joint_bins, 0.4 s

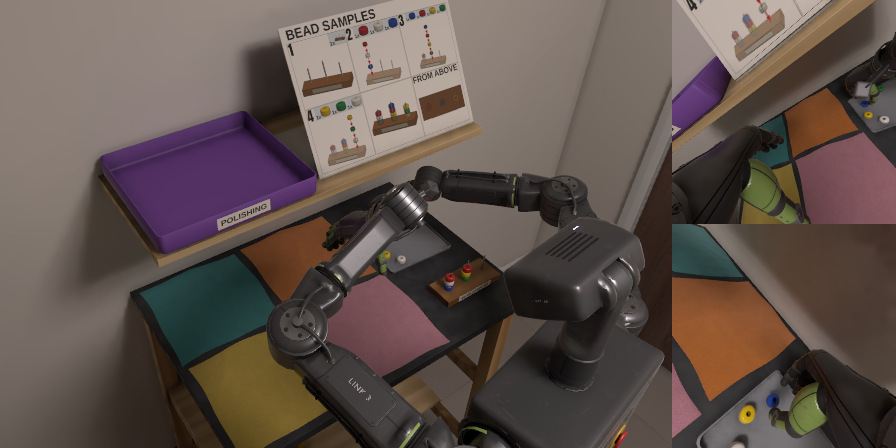R joints 94 49 -103 75 81 -46 23, 636 -308 47, -1 0 -100, 99 15 -1, 20, tips 15 22 124, 15 72 126, 7 44 74, -10 40 66, -21 39 60. L joints 104 7 -78 91 -113 99 -100, 489 -61 234, 0 0 -100, -100 0 0, 96, tips 15 12 123, 21 -106 124, 4 -106 125, -13 -107 122, -28 -104 102. Torso joints 319. Base. Camera -127 656 1119, 53 -55 -65, -71 -70 2

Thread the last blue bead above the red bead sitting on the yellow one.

127 127 128 126 129 128 127 54 128 128 128 128 128 128 128 128 128 128 128 128 128 128 128 128 128 128 128 128 128 128 255 128 128 128 128 128 128 128 128 128 128 128 128 128 128 128 128 128 128 128
